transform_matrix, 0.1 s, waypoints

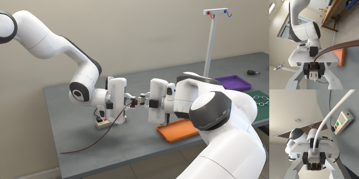R 702 37 154, -21 98 -8, -28 -14 -95, 25. L 632 49 172, 27 -96 6, -28 -13 -95, 22. Camera -153 -465 753, 74 47 -48, 54 -84 1
right matrix: 0.938 -0.278 -0.207 0.702 0.174 -0.137 0.975 0.037 -0.299 -0.951 -0.080 0.154; gripper: 0.025
left matrix: -0.923 -0.279 0.265 0.632 -0.236 -0.134 -0.963 0.049 0.304 -0.951 0.058 0.172; gripper: 0.022

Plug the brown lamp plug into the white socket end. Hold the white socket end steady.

right matrix: 0.939 -0.275 -0.206 0.701 0.170 -0.149 0.974 0.036 -0.298 -0.950 -0.093 0.154; gripper: 0.000
left matrix: -0.923 -0.280 0.264 0.637 -0.236 -0.130 -0.963 0.057 0.304 -0.951 0.054 0.170; gripper: 0.000
